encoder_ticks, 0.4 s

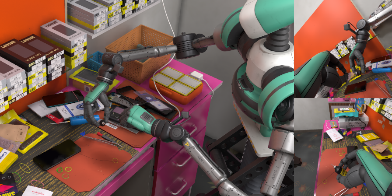R joints 43 42 -39 89 76 -61 17, 542 -131 138, -25 47 -85, 94 32 -10, 20, tips 15 30 124, 24 64 125, 6 65 126, -10 42 57, -22 42 52. L joints 26 36 -52 121 -11 -28 52, 475 -48 204, 54 -48 -69, -56 40 -72, 0, tips 16 -37 123, 16 -55 124, 6 -45 64, -10 -42 57, -22 -41 52. Torso joints 276. Camera 660 1196 1240, -16 -79 -60, -99 14 8
2536,2522,1605,3065,2909,1352,2240,20,15,30,124,24,64,125,6,65,126,-10,42,57,-22,42,52,2345,2455,1452,3423,1921,1725,2638,0,16,-37,123,16,-55,124,6,-45,64,-10,-42,57,-22,-41,52,276

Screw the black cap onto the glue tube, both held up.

2565,2460,1623,2954,3057,1283,1968,5,16,37,122,23,60,124,6,61,124,-10,43,56,-21,41,52,2266,2407,1498,3414,1814,1786,2656,1,16,-40,122,17,-51,123,6,-45,64,-11,-42,57,-21,-41,52,276
